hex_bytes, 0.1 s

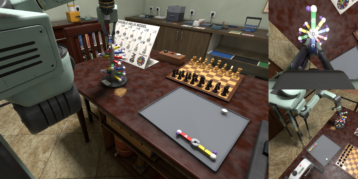R -116 196 727, -3 97 25, 100 0 10, 13. Base. Camera 461, 0 56 83, 100 -1 0

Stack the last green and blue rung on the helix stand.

7E6801860800800800FF3800800800
